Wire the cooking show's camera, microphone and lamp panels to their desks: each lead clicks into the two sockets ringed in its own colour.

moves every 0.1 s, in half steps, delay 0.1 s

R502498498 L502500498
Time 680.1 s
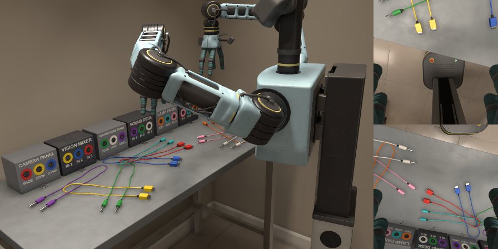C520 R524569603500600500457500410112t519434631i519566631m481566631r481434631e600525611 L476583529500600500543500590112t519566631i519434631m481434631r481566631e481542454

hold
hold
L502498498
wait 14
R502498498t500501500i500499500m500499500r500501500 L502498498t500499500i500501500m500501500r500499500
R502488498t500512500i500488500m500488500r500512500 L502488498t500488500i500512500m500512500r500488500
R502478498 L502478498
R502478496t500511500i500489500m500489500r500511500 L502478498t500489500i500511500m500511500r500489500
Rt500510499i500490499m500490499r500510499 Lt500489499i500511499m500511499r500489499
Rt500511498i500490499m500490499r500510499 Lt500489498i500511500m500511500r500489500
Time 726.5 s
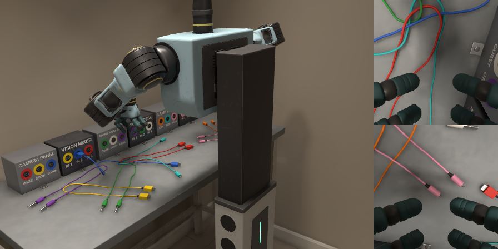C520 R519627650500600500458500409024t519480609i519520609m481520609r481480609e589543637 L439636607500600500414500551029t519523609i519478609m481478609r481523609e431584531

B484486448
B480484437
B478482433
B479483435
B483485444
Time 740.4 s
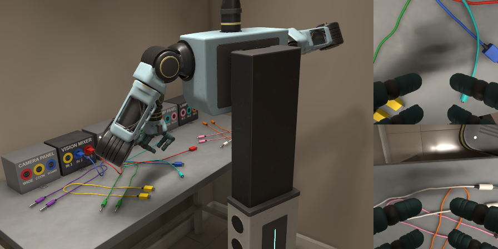C520 R576626643501600500432500427024t519480609i519520609m481520609r481480609e639543609 L469639564500600500585500553024t519520609i519480609m481480609r481520609e447602494

B474467500
B478472500
B488485500
hold
hold
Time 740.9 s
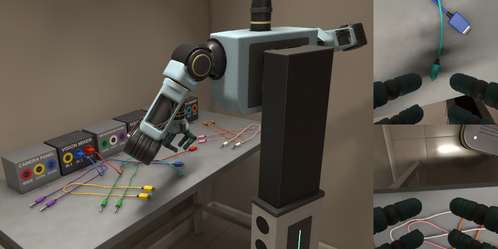C520 R596627641499600500432499427024t519480609i519520609m481520609r481480609e656543608 L488637562498600500585501553024t519520609i519480609m481480609r481520609e464602492

hold
hold
hold
hold
hold
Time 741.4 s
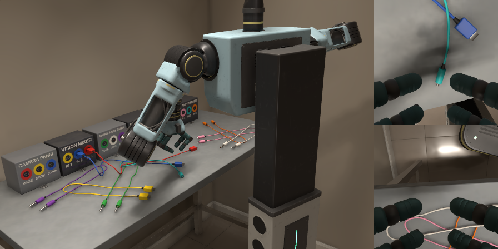C520 R593627641500600500432500427024t519480609i519520609m481520609r481480609e655543608 L485638562500600500585500553024t519520609i519480609m481480609r481520609e463602492

hold
hold
L498500496
hold
hold
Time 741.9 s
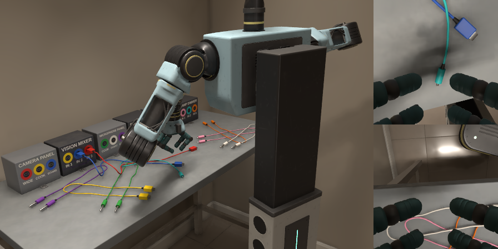C520 R593627641500600500432500427024t519480609i519520609m481520609r481480609e656543608 L485638563500600500585500553024t519520609i519480609m481480609r481520609e463602492

L506514499500508500500
L508532501500516500500
L514560502500528500500
L521580504502534500500
L518594502502530500500
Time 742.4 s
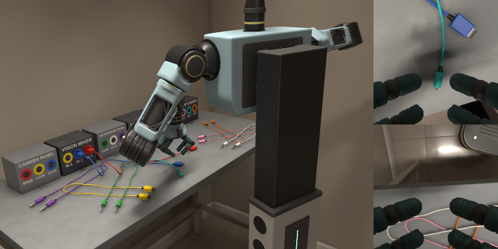C520 R593627641500600500432500427024t519480609i519520609m481520609r481480609e656543608 L487644563499600500590501544024t519520609i519480609m481480609r481520609e463602492

L512594501502522500500
L506582497
L502566498t500495500i500505500m500505500r500495500
L500546498
L500528498t500495500i500505500m500505500r500495500
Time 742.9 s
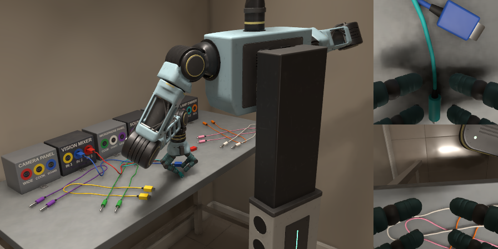C520 R593627641500600500432500427024t519480609i519520609m481520609r481480609e656543608 L489661564499600500594501533021t519518609i519481609m481482609r481518609e465603491

L500514496t500495500i500505500m500505500r500495500
Lt500495500i500505500m500505500r500495500
Lt500495500i500505500m500505500r500495500
Lt500495500i500505500m500499500r500501500
L500504498t500495500i500505500m500499500r500501500
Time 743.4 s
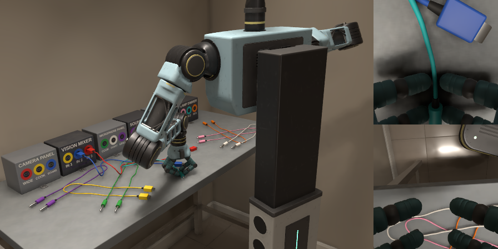C520 R593627641500600500432500427024t519480609i519520609m481520609r481480609e656543608 L489663563500600500594500533006t519510609i519489609m481487609r481513609e466604490

Lt500495500i500505500
Lt500495500i500505500
Lt500497497i500505496m500505497r500495497
Lt500491491i500515487m500516488r500484488
Lt500485485i500522477m500523479r500477479
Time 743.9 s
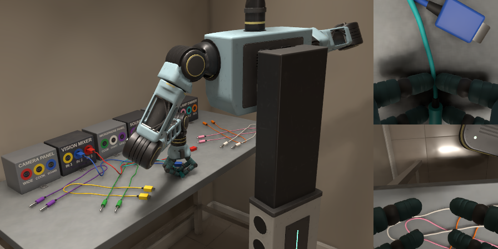C520 R593627641500600500432500427024t519480609i519520609m481520609r481480609e656543608 L489664564499600501594500533000t519507609i519491609m481487609r481513609e466604490

Lt500484484i500523475m500523477r500477477
Lt500485486i500522477m500522478r500478478
Li500520479
L500494496t500487488
L500486498
L498470498500502500500
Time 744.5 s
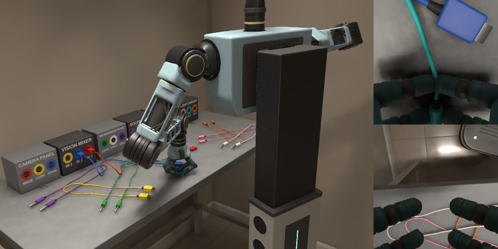C520 R593627641500600500432500427024t519480609i519520609m481520609r481480609e656543608 L489664564500600500594500533000t519504606i519494607m481489607r481511607e466604490

L498448500500504500500e483492508
L497422506500516500500
L498396514500532500500
L493376529500556500500
L493364541500580500500e439466584
